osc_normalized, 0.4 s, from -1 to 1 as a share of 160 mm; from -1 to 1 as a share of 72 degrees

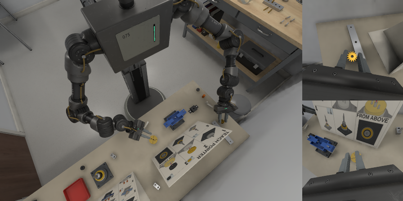R 473 -182 978, 53 47 -71, 66 -75 0, 17. L 640 303 889, 64 -28 -72, -40 -92 0, 30. Base. Camera 617 -207 1837, -36 17 -92, 52 86 -4

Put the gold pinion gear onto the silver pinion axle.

[0.000, 0.000, 0.000, 0.000, 0.000, 0.000, 0.70, -0.436, -0.390, 0.118, 0.005, -0.003, -0.093, 1.00, 0.000, 0.000, 0.000]
